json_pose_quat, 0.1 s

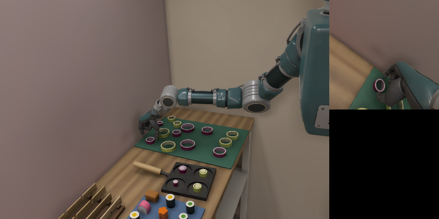R 655 -280 42, 2 -1 -100, 100 -9 2, 28, tips 15 17 124, 15 77 125, 7 44 74, -10 40 66, -21 39 60. Base. Camera 149 622 660, 38 -82 -43, -92 -38 -9
{"arm": {"position": [0.655, -0.280, 0.042], "rotation": [0.009, 0.738, 0.675, 0.006], "gripper": 0.028, "thumb": [0.015, 0.017, 0.124], "index": [0.015, 0.077, 0.125], "middle": [0.007, 0.044, 0.074], "ring": [-0.010, 0.040, 0.066], "little": [-0.021, 0.039, 0.060]}, "base": [0.000, 0.000, 0.000]}

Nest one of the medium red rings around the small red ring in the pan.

{"arm": {"position": [0.655, -0.279, 0.031], "gripper": 0.025, "thumb": [0.015, 0.021, 0.124], "index": [0.015, 0.075, 0.125], "middle": [0.007, 0.044, 0.073]}}
